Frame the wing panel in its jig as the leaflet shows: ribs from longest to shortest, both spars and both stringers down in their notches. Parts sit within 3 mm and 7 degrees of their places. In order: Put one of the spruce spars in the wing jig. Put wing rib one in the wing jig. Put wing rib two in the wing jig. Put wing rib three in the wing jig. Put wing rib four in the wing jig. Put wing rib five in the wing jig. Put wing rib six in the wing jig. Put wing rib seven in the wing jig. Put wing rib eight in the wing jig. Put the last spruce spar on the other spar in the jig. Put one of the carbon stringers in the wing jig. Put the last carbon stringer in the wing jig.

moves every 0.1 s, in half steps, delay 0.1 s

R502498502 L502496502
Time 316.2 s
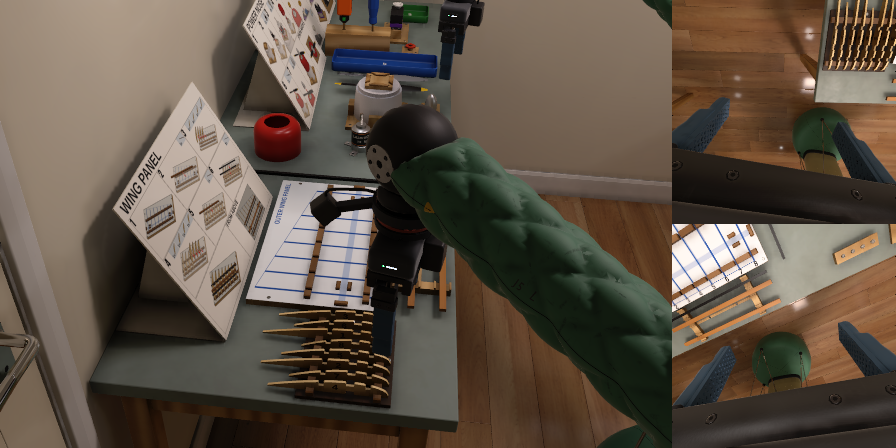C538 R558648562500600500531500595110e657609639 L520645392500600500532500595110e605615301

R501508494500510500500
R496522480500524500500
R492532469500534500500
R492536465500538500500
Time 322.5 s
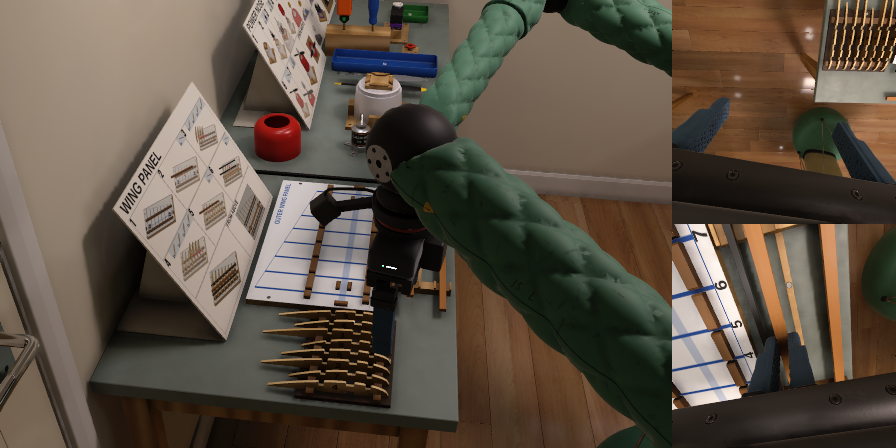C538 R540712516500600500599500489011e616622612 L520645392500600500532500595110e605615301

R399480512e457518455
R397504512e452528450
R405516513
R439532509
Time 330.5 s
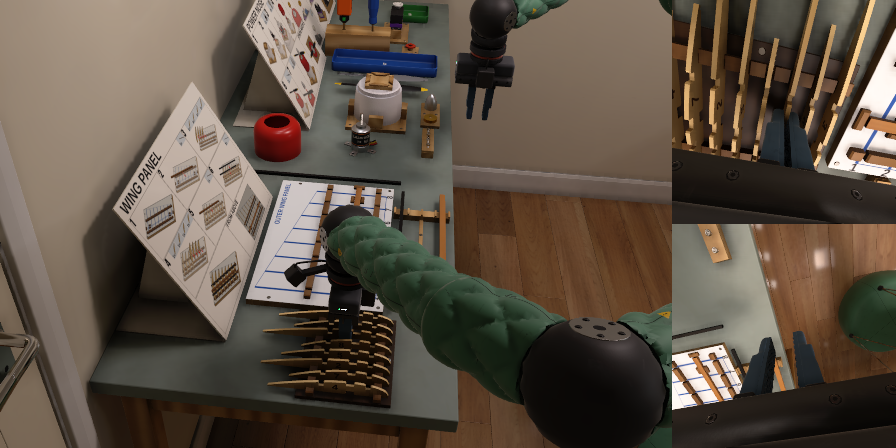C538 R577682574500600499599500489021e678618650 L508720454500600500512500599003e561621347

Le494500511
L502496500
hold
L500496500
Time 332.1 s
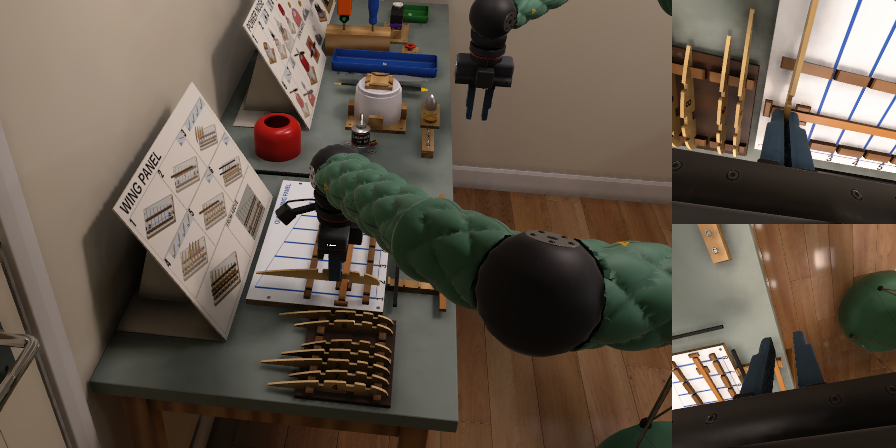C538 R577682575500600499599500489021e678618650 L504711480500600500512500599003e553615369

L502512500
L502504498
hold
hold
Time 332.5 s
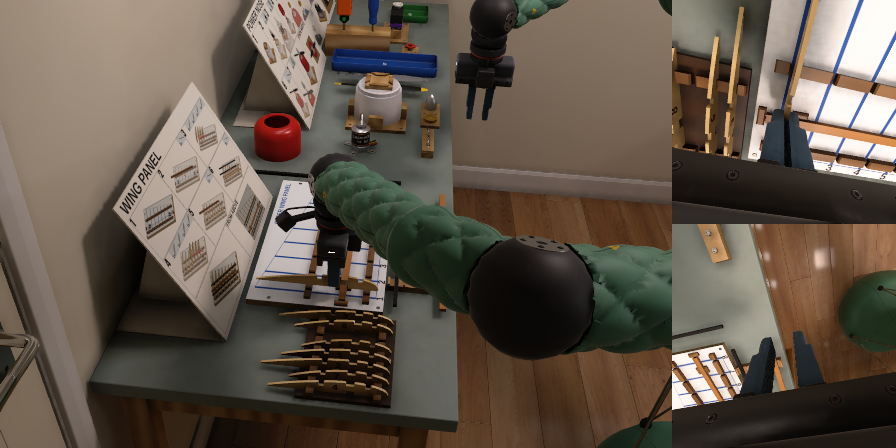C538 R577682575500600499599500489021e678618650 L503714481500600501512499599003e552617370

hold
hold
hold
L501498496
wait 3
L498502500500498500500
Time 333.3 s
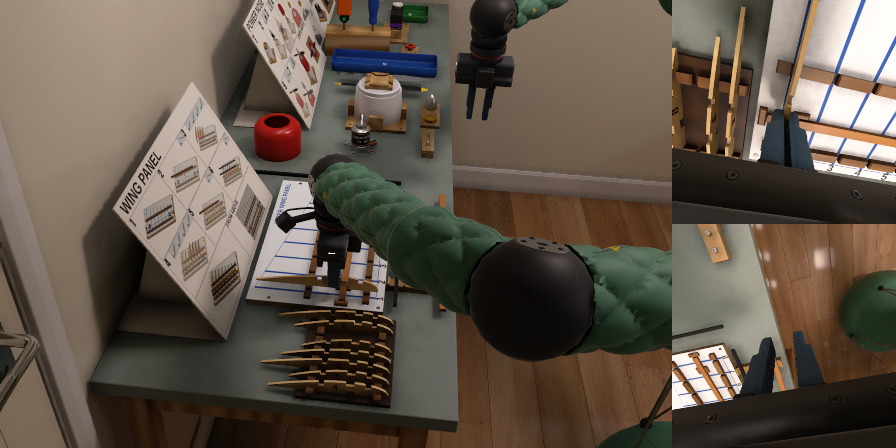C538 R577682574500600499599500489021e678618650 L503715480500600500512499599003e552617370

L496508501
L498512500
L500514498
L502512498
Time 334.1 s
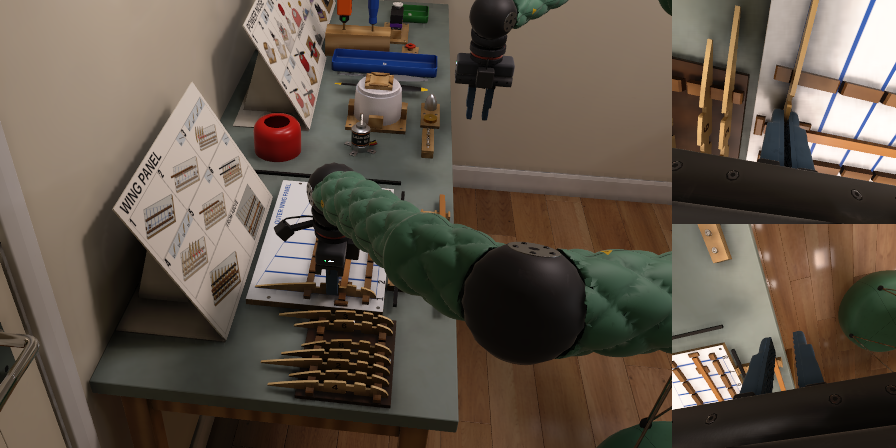C538 R577682574500600499599500489021e678618650 L503719481500600500511500599003e551619371

hold
L502496498500500502511
hold
L502498498500500500500
hold
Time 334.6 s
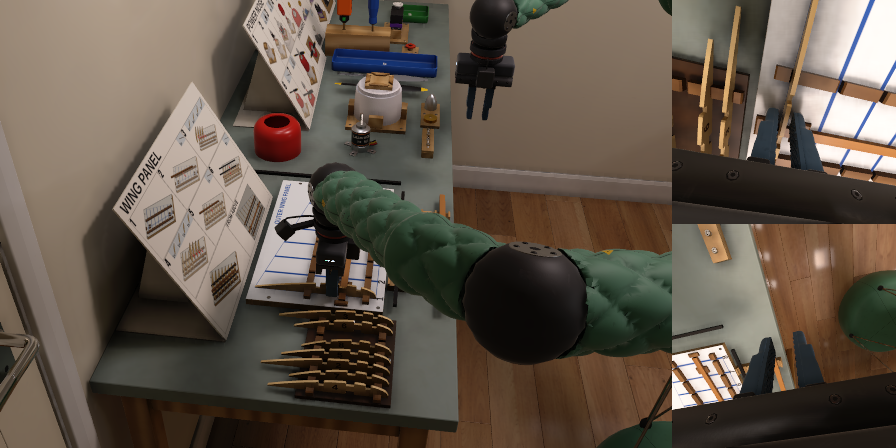C538 R577682574500600499599500489021e678618650 L503719481500600500511500599014e551619371

hold
hold
L502476500e497496515
L501456496e501484508
L502440477e510480486
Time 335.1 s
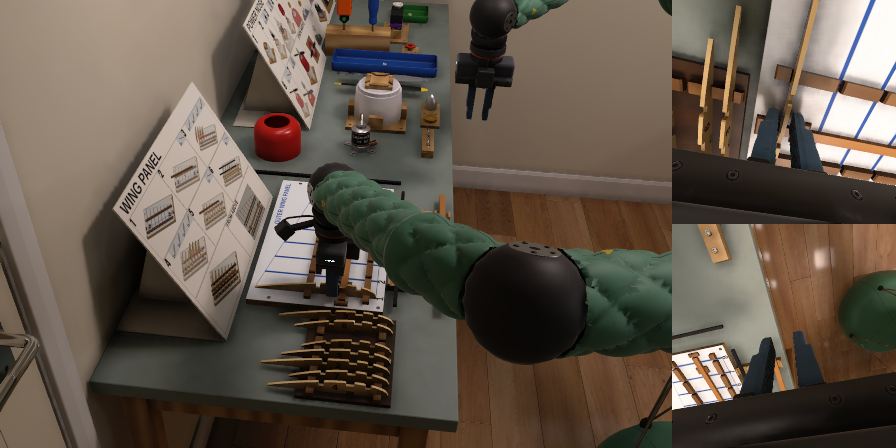C538 R577682574500600499599500489021e678618650 L503718481500600500511500599014e551618371

L506440452e516486465
L507458428e521496445
L507480405e526506428
L510496397e527514426
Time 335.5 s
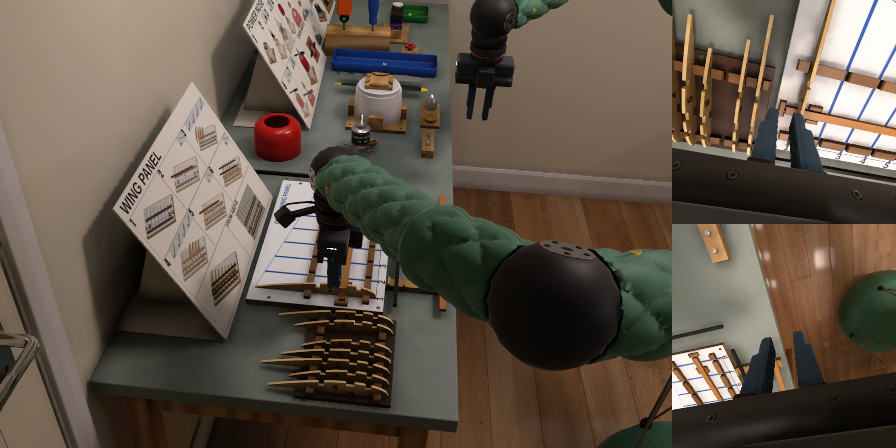C538 R577682574500600499599500489021e678618650 L504707472500600500511500599014e556613362

L510498397e530516428
L509498401e532516429
L509502405e531520435
L508514421e523532447
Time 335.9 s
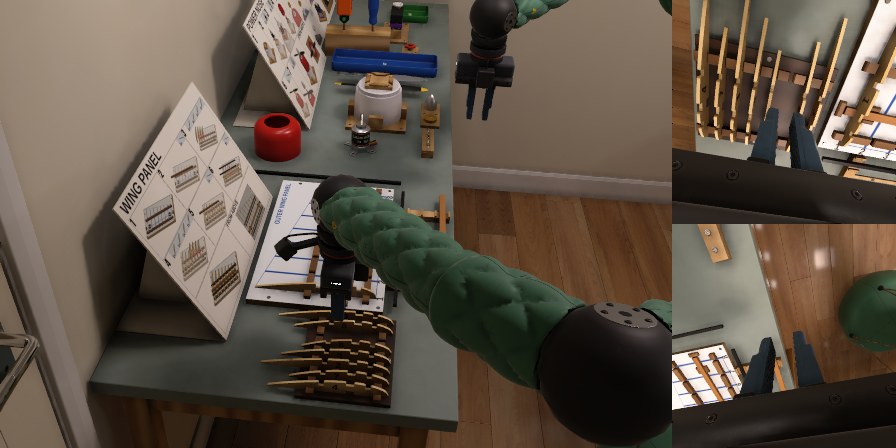C538 R577682574500600499599500489021e678618650 L505706451500600501511499599014e564615343

L507524440e513552457
L504528467e500546480
L501528486
L502516498
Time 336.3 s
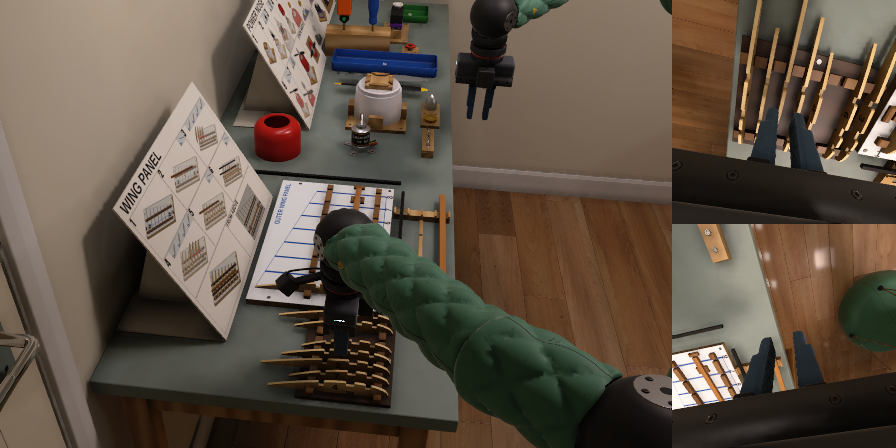C538 R577682574500600499599500489021e678618650 L506711438500600501511499599014e569623332

hold
hold
hold
hold
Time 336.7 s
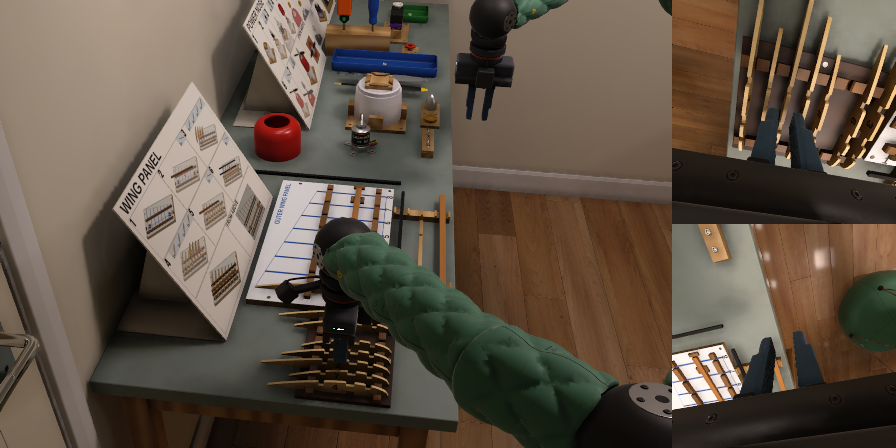C538 R577682574500600499599500489021e678618650 L506713437500600500511500599014e569624332

hold
L502496502
L503496504
hold
hold
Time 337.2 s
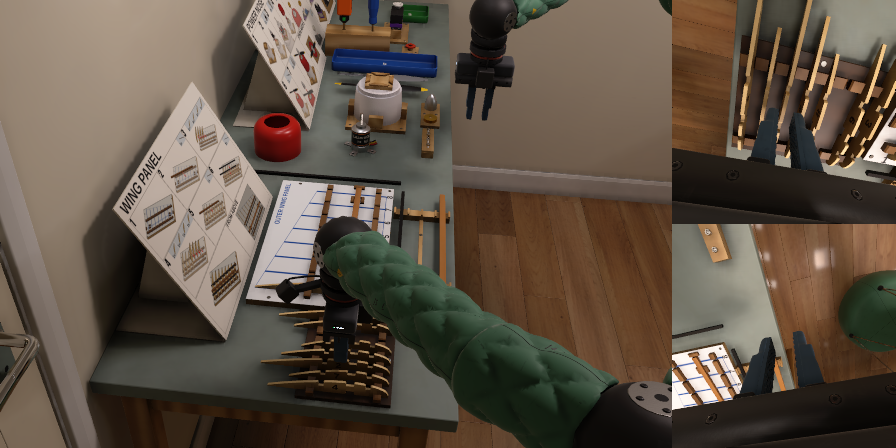C538 R577682574500600499599500489021e678618650 L506713438500600500511500599014e569624332

hold
L502510498
L500520498500502500500
L500528498
L502526500
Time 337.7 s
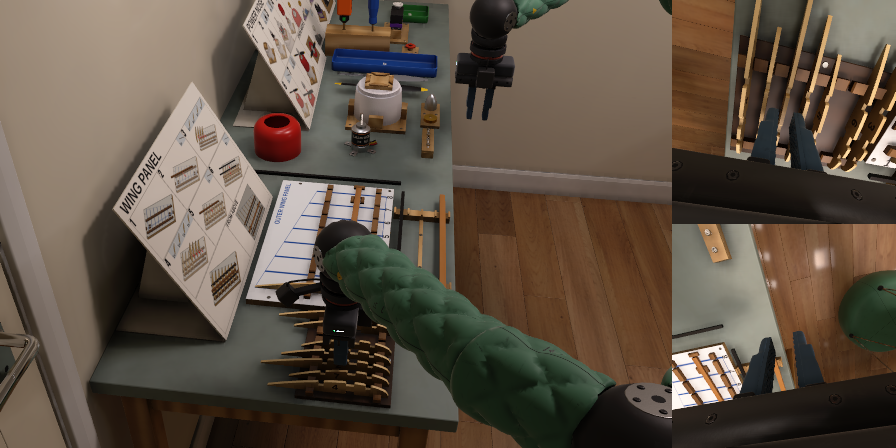C538 R577682574500600499599500489021e678618650 L506716438500600500512500599014e568625332

L504518499
L502508500
hold
hold
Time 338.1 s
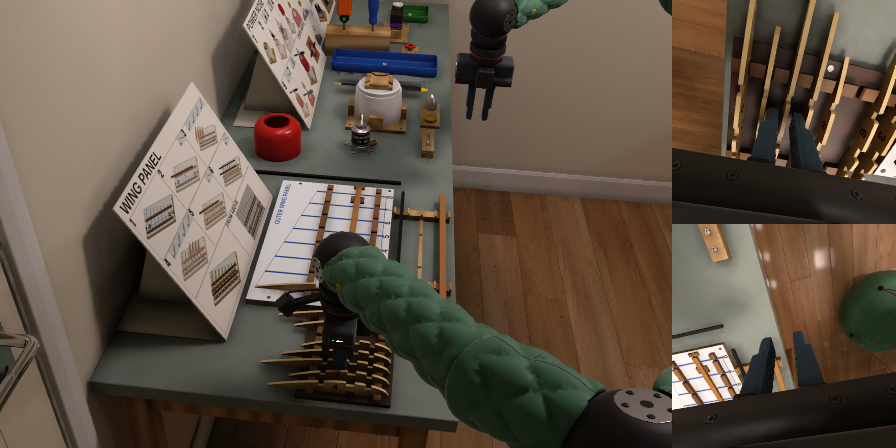C538 R577682574500600499599500489021e678618650 L506720438500600500512500599014e568627333

L502498500500500500486
hold
hold
hold
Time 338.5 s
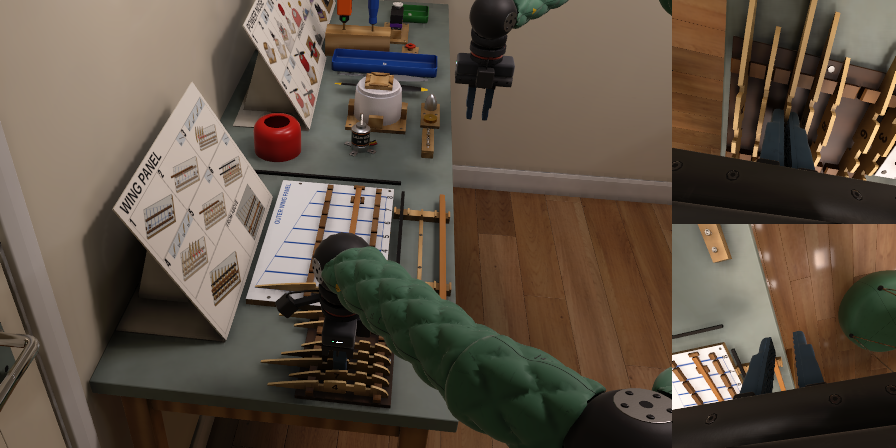C538 R577682574500600499599500489021e678618650 L506721438500600500512500599003e568627333

hold
hold
L502472500
L503448504e498480511
L500430524
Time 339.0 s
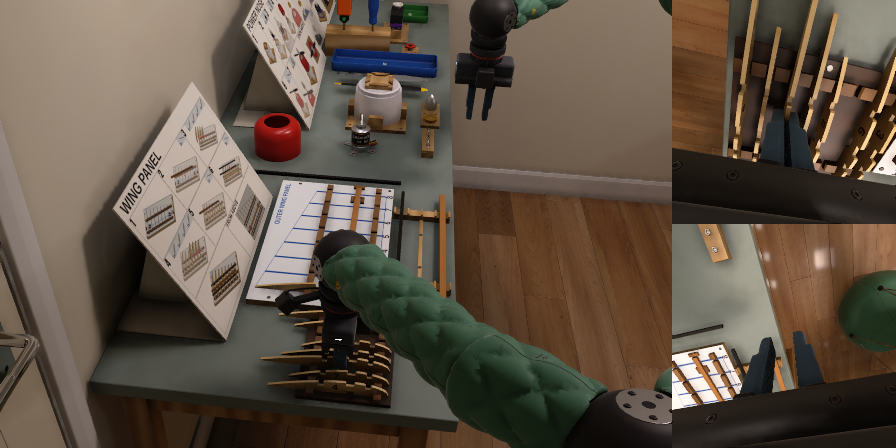C538 R577682574500600499599500489021e678618650 L506717438500600500512500599003e568627333

L501432551
L498454580
L496478602e448480597
L498496612e446484607
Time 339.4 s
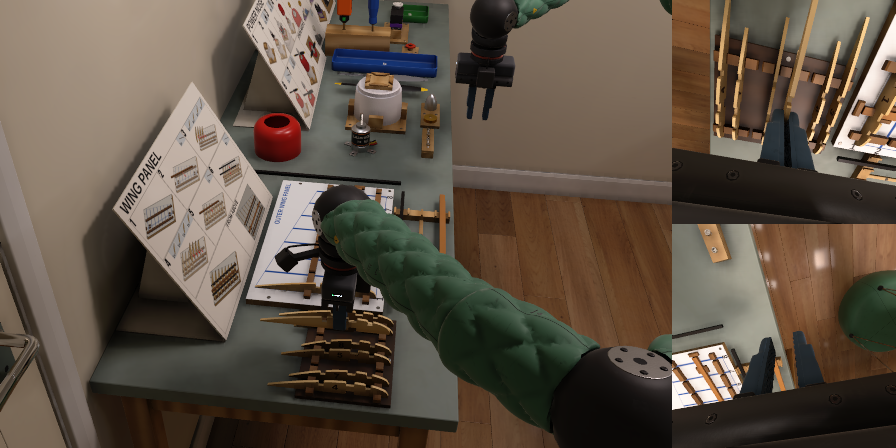C538 R577682574500600499599500489021e678618650 L506707450500600500512500599003e565621339

L498496614e450490607
L499496610e454498606
L497496606
L498502600
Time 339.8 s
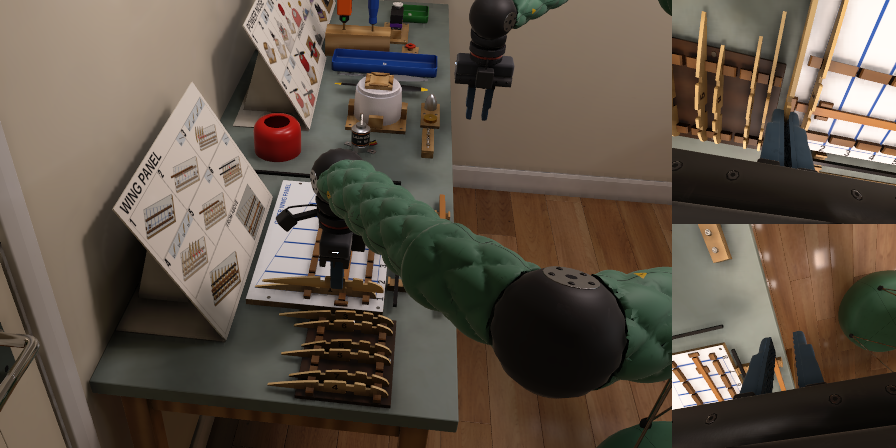C538 R577682574500600499599500489021e678618650 L505706474501600500512500599003e556617359

L498510592e467512597
L500524567
L498536537500498502500
L500536512
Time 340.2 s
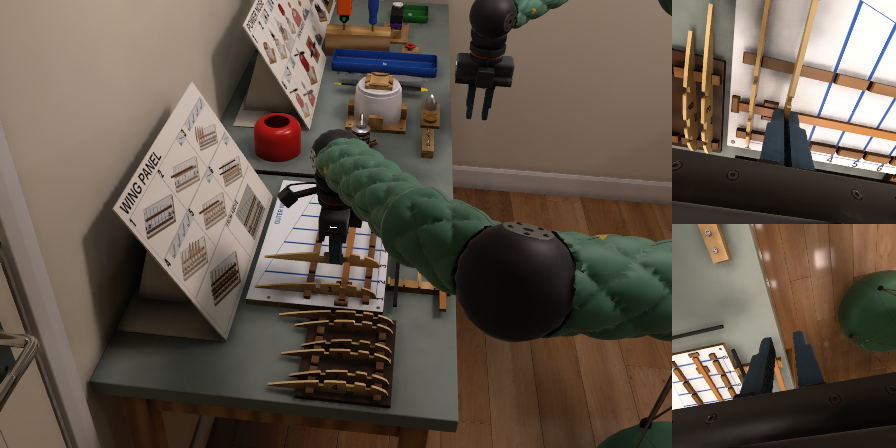C538 R577682575500600499599500489021e678618650 L504710491500600500512500599003e550618377

L500526502
L502510498
hold
hold
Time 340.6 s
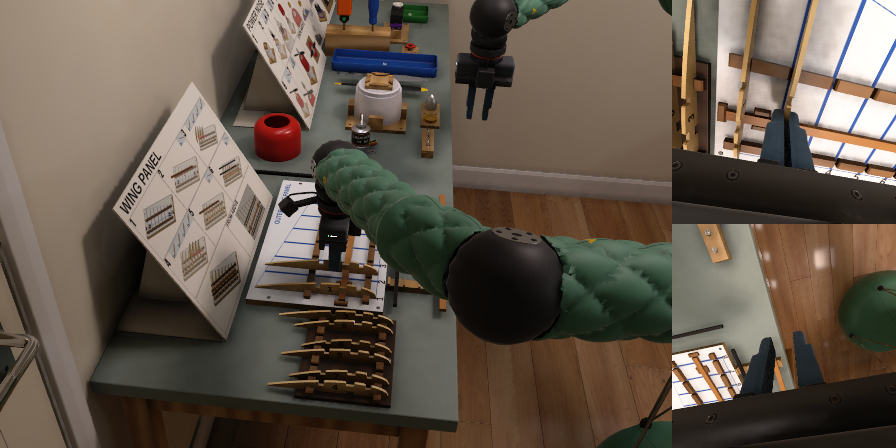C538 R577682574500600499599500489021e678618650 L504715492500600500511500599003e548621379

hold
hold
hold
L501498496
L501498494
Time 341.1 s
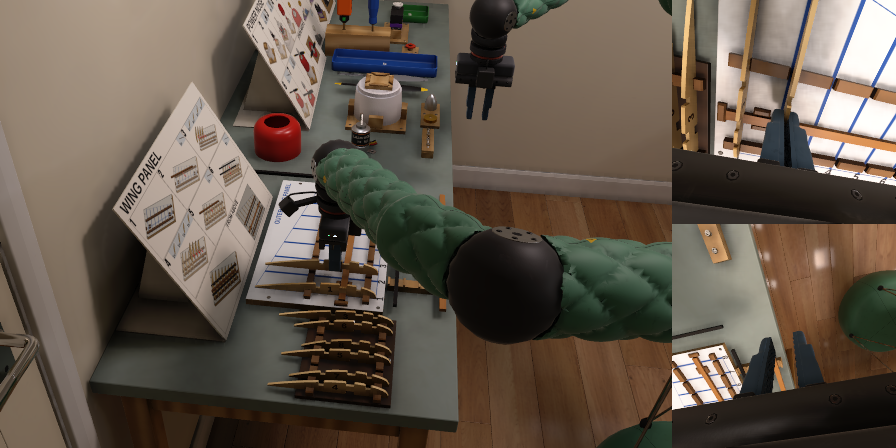C538 R577682575500600499599500489021e678618650 L504715492500600500511500599003e548621379

hold
hold
hold
L500502500
L500506500
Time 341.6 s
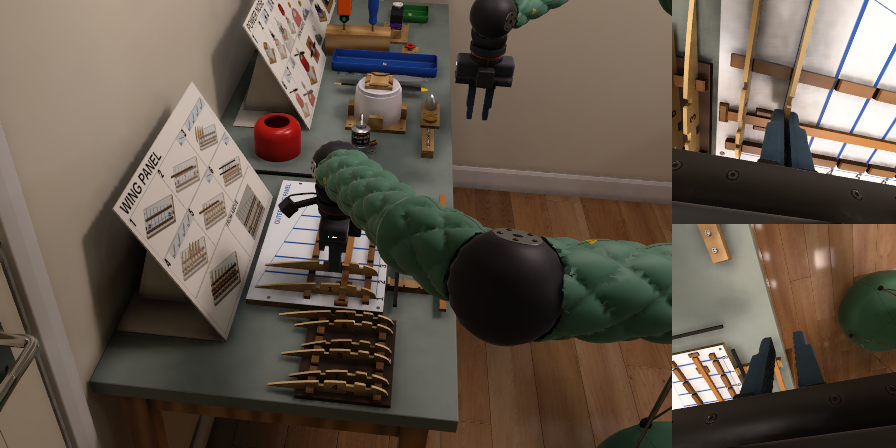C538 R577682575500600499599500489021e678618650 L504715492500600500511500599003e548621379

L500510500
L502512498
L502512498
L502512498502502500500
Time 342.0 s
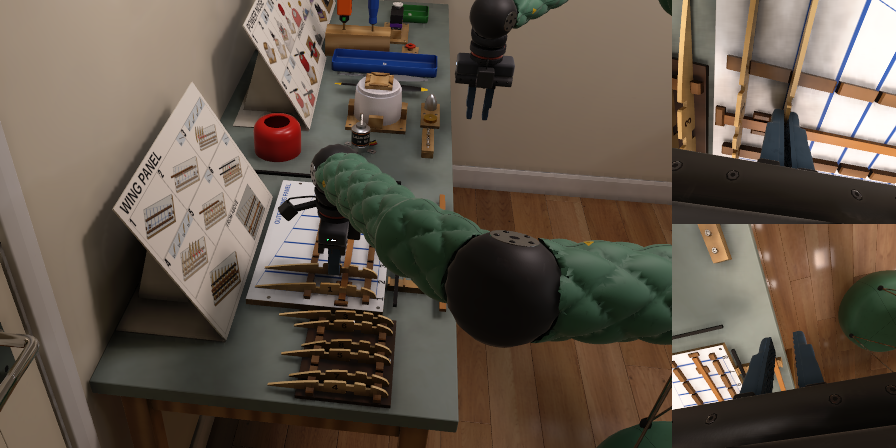C538 R577682574500600499599500489021e678618650 L504718492500600500511500599003e548622379

L502506498
hold
L502500498500500500500
hold
L502500500500500500511
hold
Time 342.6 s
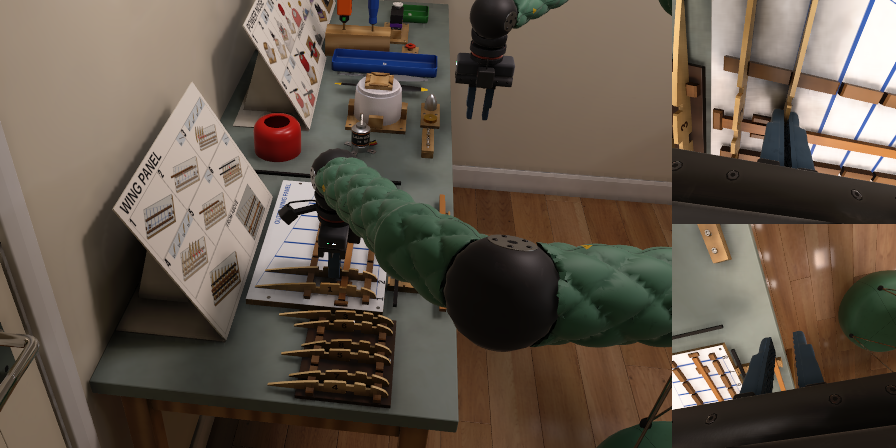C538 R577682575500600499599500489021e678618650 L504719492500600500512500599003e548624379

hold
L500498498
hold
hold
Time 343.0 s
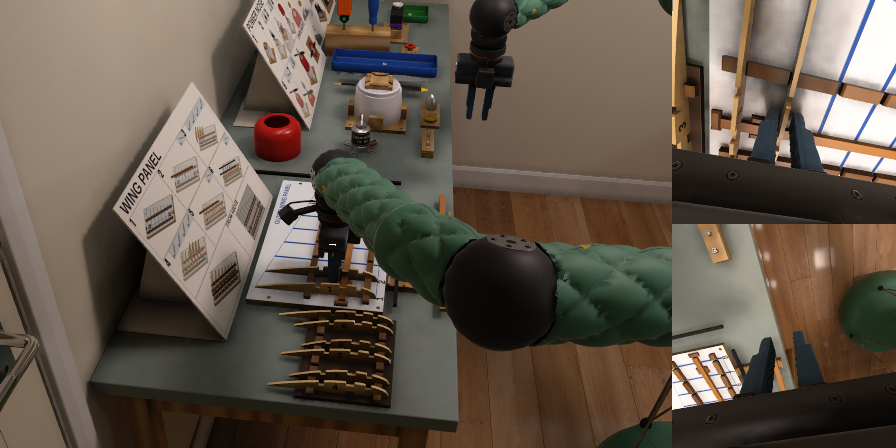C538 R577682575500600499599500489021e678618650 L504720492500600500512500599014e548624379

hold
L502472498e500492510
L503448493e505478503
L509434470
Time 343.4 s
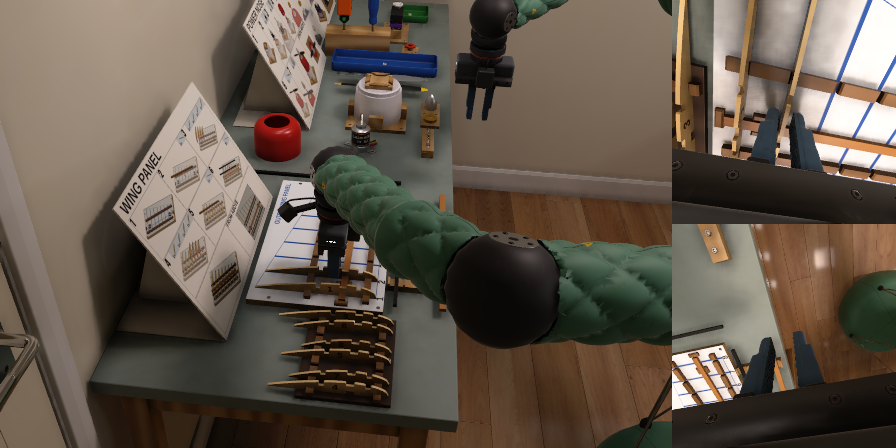C538 R577682575500600499599500489021e678618650 L503716492500600500512500599014e548623379

L514440441
L519460411
L522486396e526504418
L520512405e524510429
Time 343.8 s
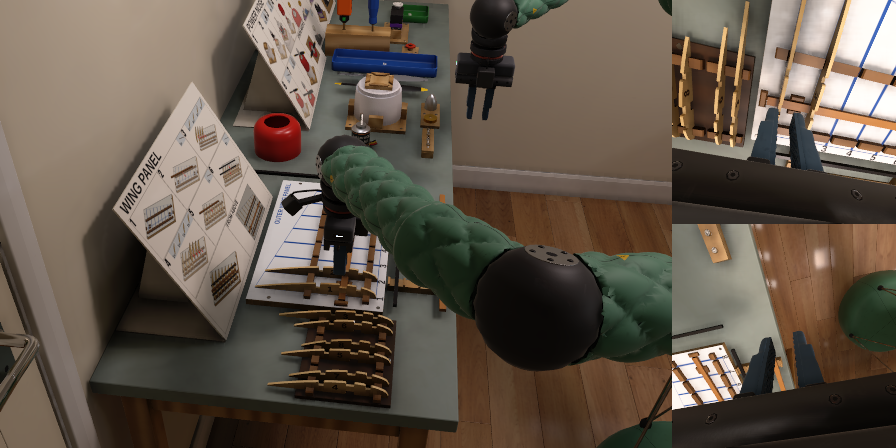C538 R577682574500600499599500489021e678618650 L507706478500600500512500599014e553617367

L515522426
L510530455
L507530481
L503518495
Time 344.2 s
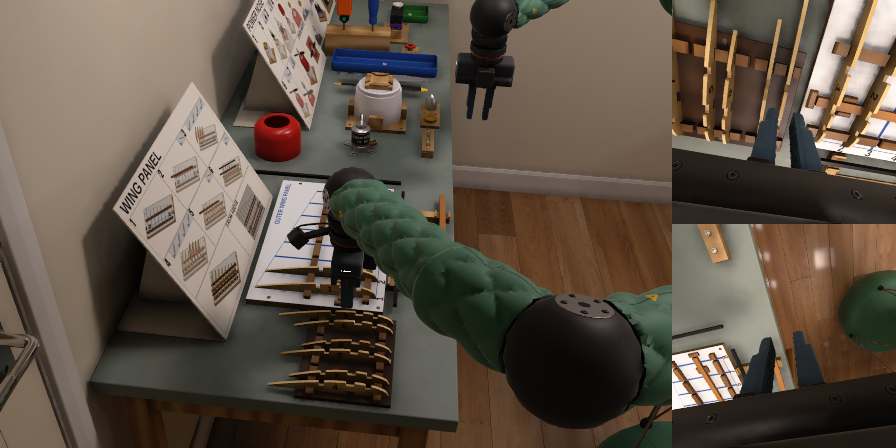C538 R577682574500600499599500489021e678618650 L509712465500600501512499599014e558620353

hold
hold
hold
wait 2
L502498502
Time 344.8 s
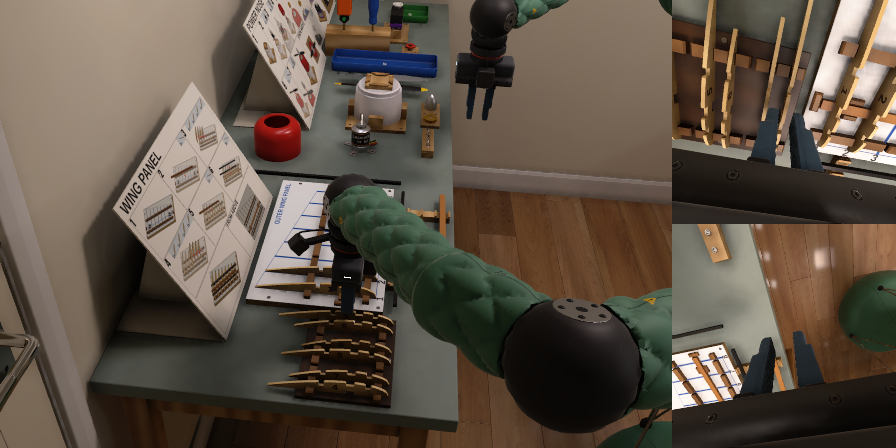C538 R577682574500600499599500489021e678618650 L509713465500600500512500599014e558621353

hold
hold
hold
L502508500
L500520500
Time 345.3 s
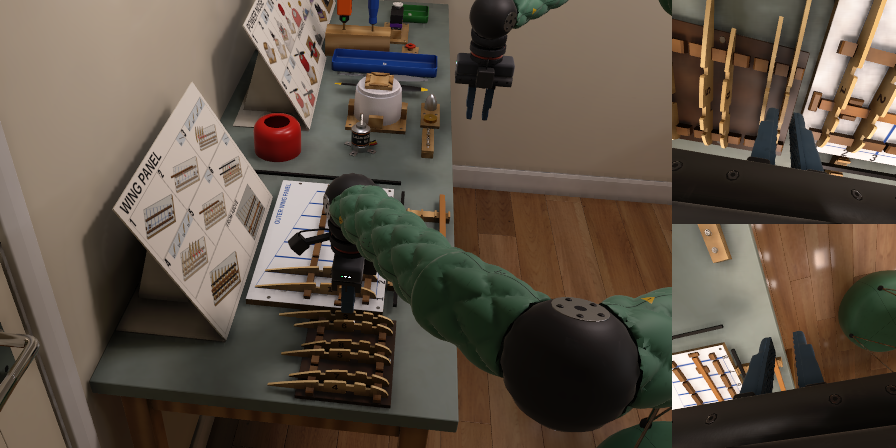C538 R577682574500600499599500489021e678618650 L509714465500600500512500599014e557621353

L500528500
L502526498e490514514
L502518498e491508516
L502508500
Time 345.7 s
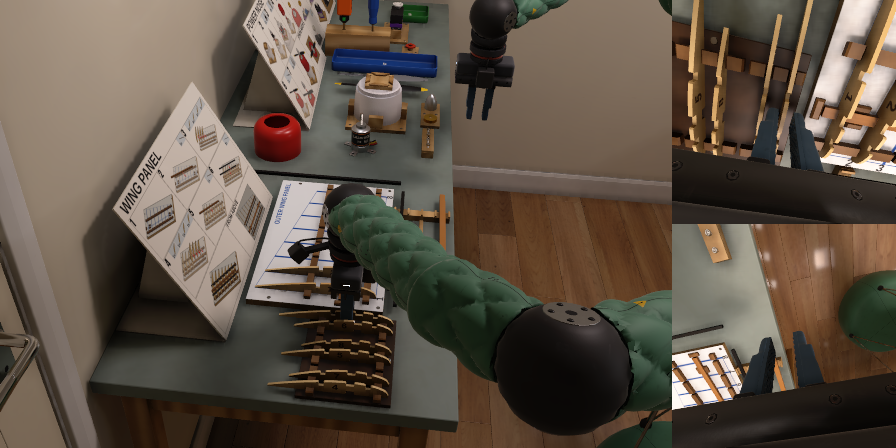C538 R577682574500600499599500489021e678618650 L509719465500600500512500599014e556623354

L502502500
hold
L502498498500500500486
hold
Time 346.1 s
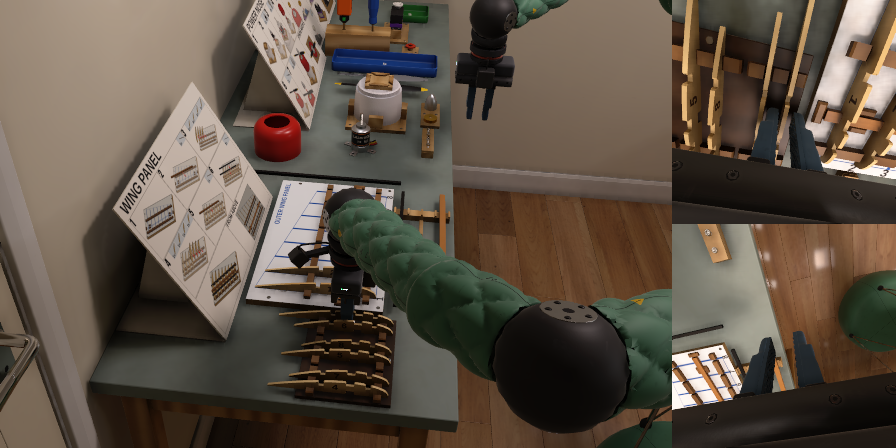C538 R577682574500600499599500489021e678618650 L509721465500600500512500599014e556623355

hold
hold
hold
hold
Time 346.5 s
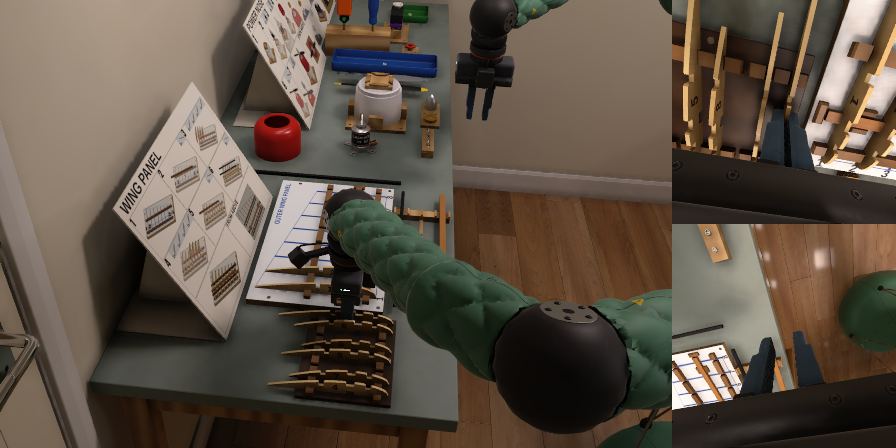C538 R577682574500600499599500489021e678618650 L509721465500600500512500599003e556623354

L502474500
L501452504
L499432518
L499432539e489476541
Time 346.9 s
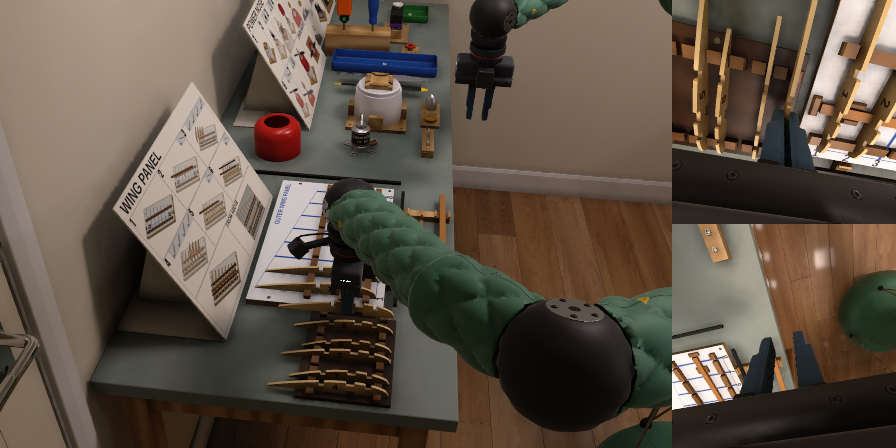C538 R577682574500600499599500489021e678618650 L509715466500600500512500599003e557622354

L494450570e478478569
L490478591e466492595
L488494604e463504608
L491496605e467508608
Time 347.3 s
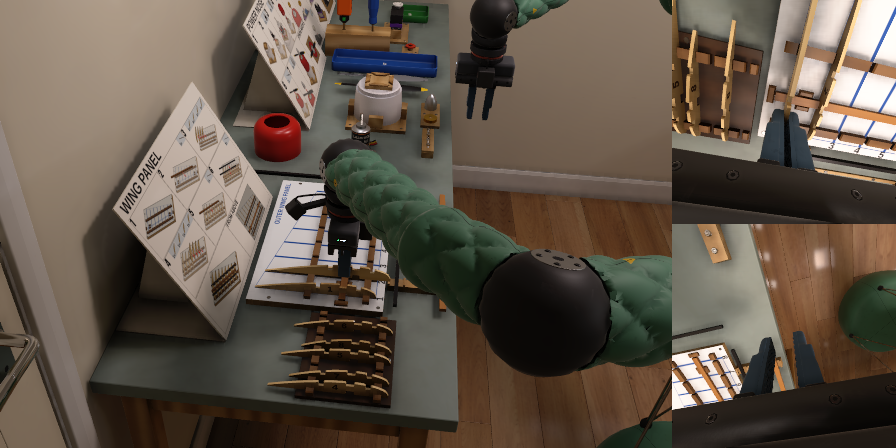C538 R577682575500600499599500489021e678618650 L507707482501600500512500599003e554617365

L492504593e471514601
L494510582e475520590
L495524554e481524566
L499534529
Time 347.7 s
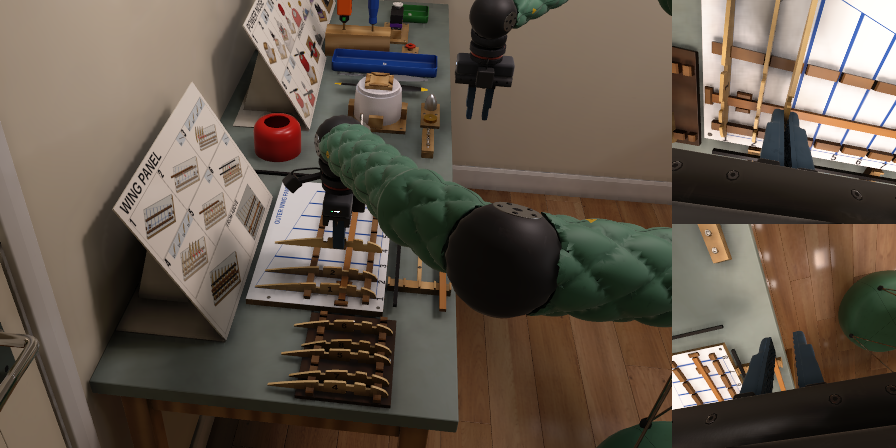C538 R577682575500600499599500489021e678618650 L505708501501600500512500599003e548617384

L499532508
L500522502
L502512498
hold
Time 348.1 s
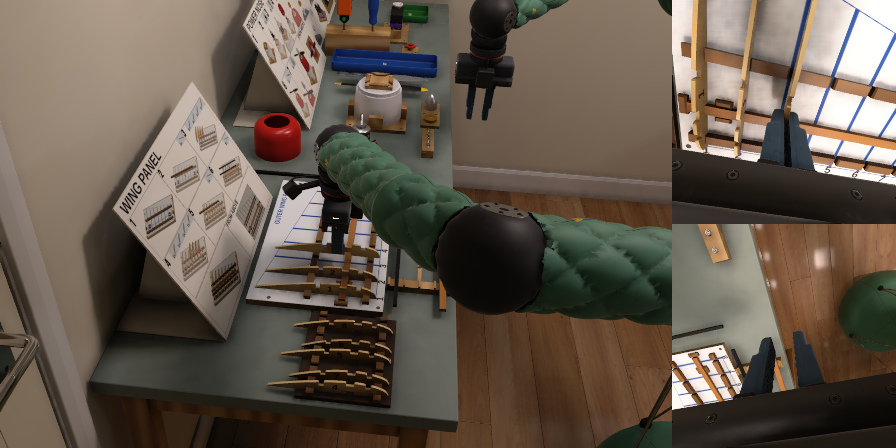C538 R577682574500600499599500489021e678618650 L505715503500600500512500599003e547621389

hold
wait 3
L499498496
hold
L501496496
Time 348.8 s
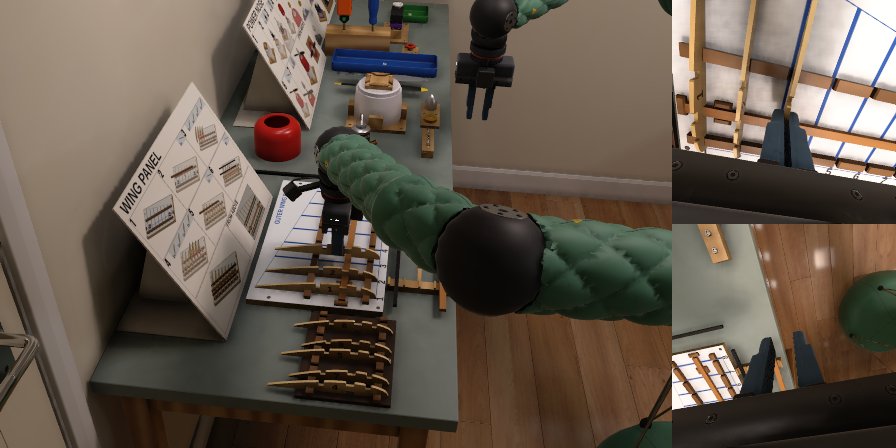C538 R577682575500600499599500489021e678618650 L505715503500600500512500599003e546621389

hold
hold
hold
L502502498
L500508498
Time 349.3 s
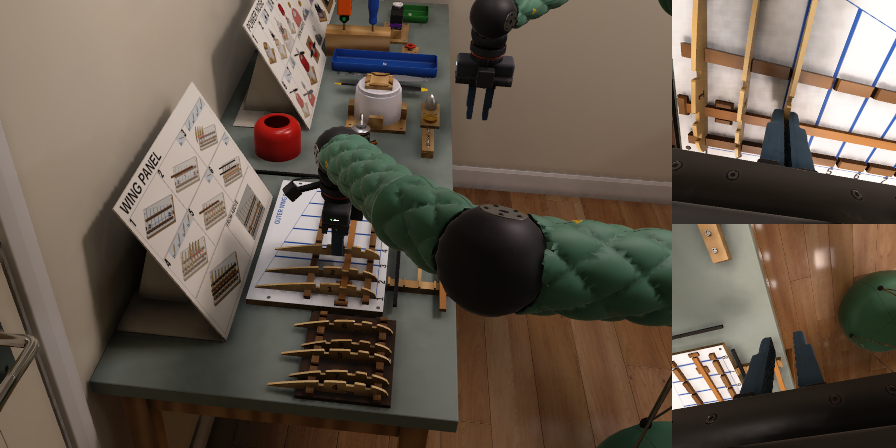C538 R577682575500600499599500489021e678618650 L505715503500600500512500599003e546621389

L500512498
L502512498
L502510498
L502510498
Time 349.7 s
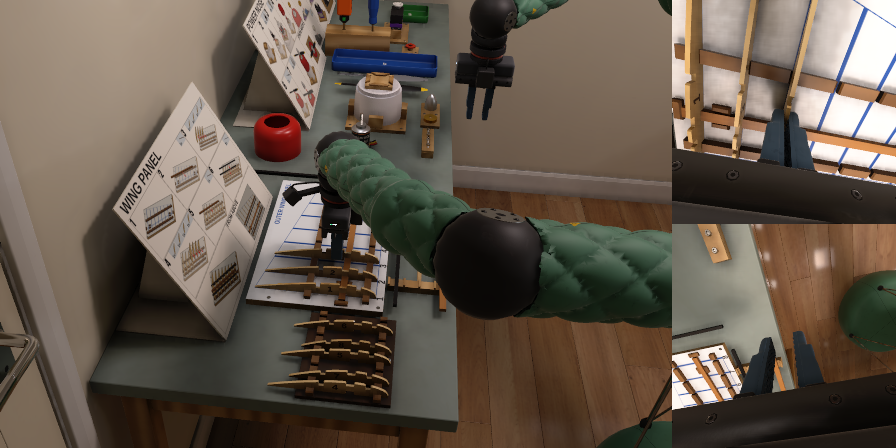C538 R577682575500600499599500489021e678618650 L505718503500600500512500599003e546622389

L502504498
hold
hold
L502500498500500500511
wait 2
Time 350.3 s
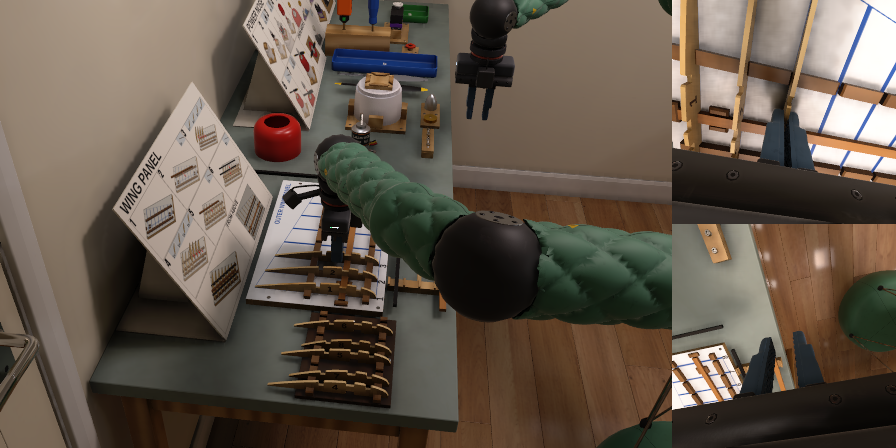C538 R577682575500600499599500489021e678618650 L505719503500600500512500599003e546623389

hold
hold
hold
hold
L502472498e500494510
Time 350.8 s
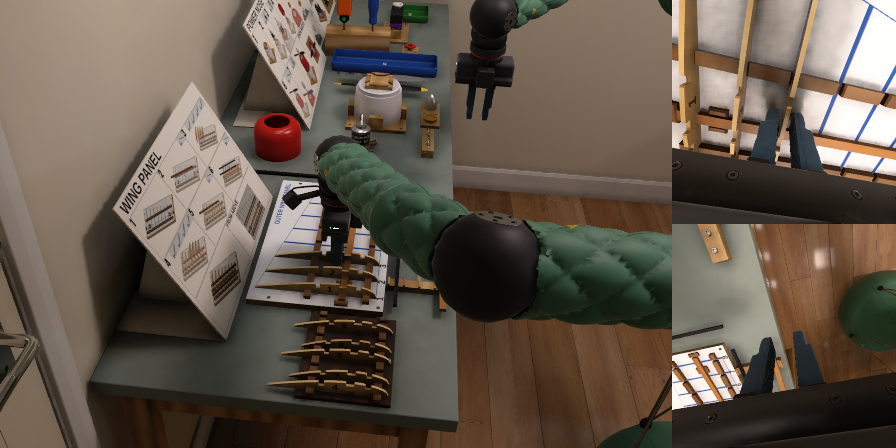C538 R577682575500600499599500489021e678618650 L505720503500600500512500599014e546624389

L501448494e504482501
L501434469e510476476
L501440437e513484449
L500460409e517494426
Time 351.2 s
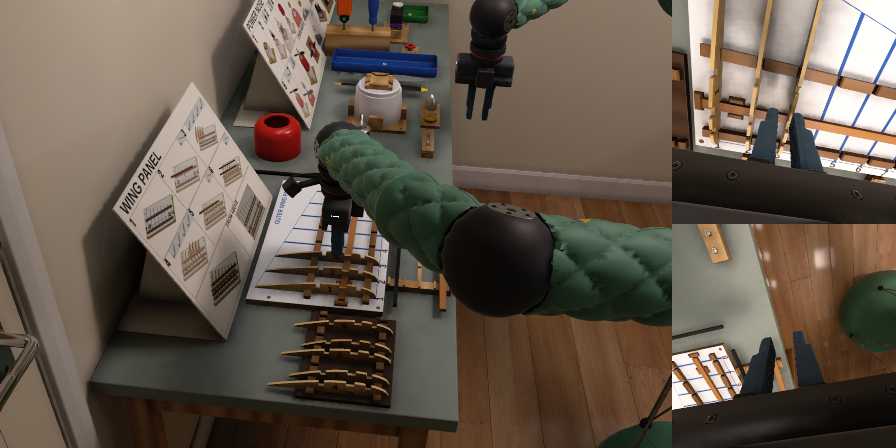C538 R577682575500600499599500489021e678618650 L505710499500600500512500599014e548619386

L501484390e519506415
L500498386e523510413
L500500384e527512412
L501498384500500500500e531514411
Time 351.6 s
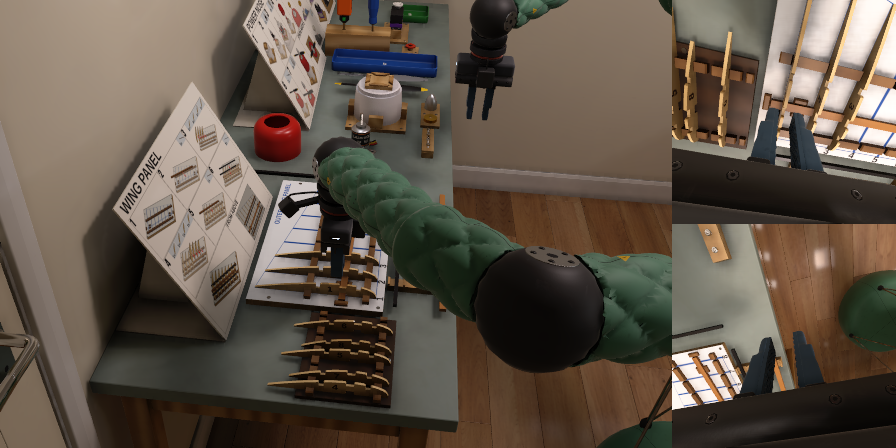C538 R577682574500600499599500489021e678618650 L505707477500600500512500599014e553617367

L501496382e535518410
L501498384e536518416
L501500384e538520420
L500498386e541522422
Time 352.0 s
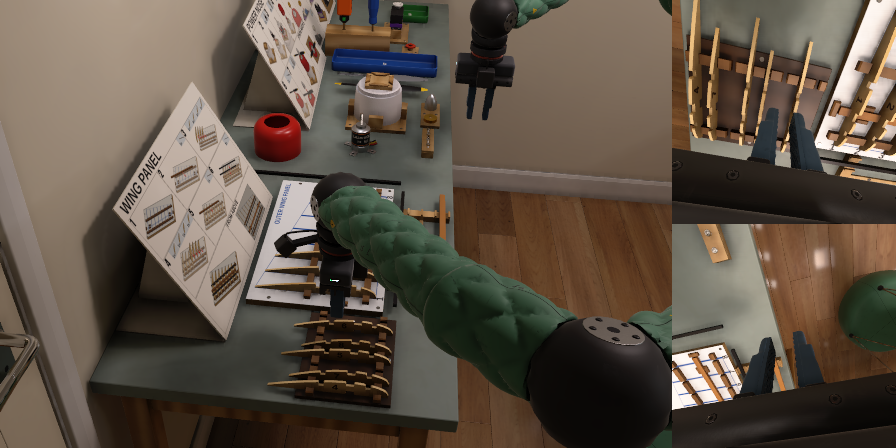C538 R577682574500600499599500489021e678618650 L505707453500600501512499599014e562619346

L500500386e542522427
L501512402e534522443
L502522422e524522461
L502528455
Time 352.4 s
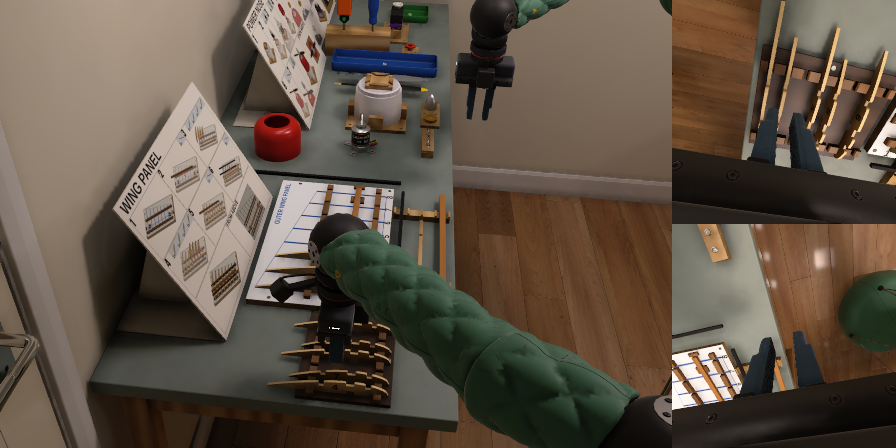C538 R577682574500600499599500489021e678618650 L505709431500600501512499599014e572623328

L502530479
L502520498
hold
hold
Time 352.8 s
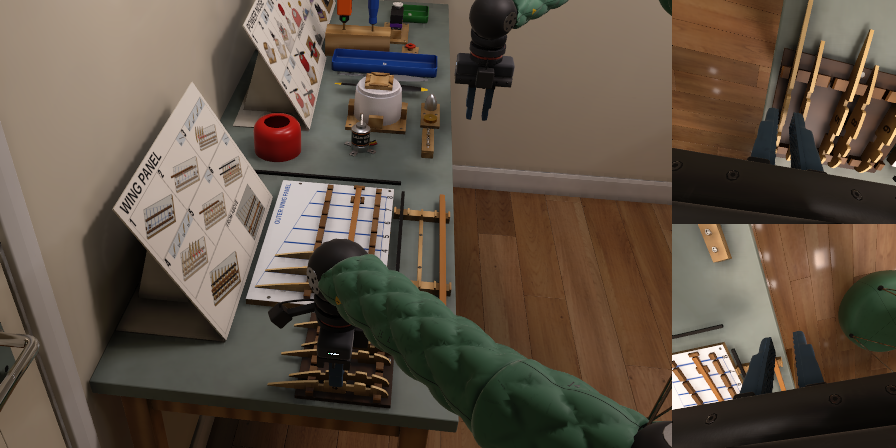C538 R577682574500600499599500489021e678618650 L505714427500600501512499599014e574627325

hold
hold
hold
L503496504
hold
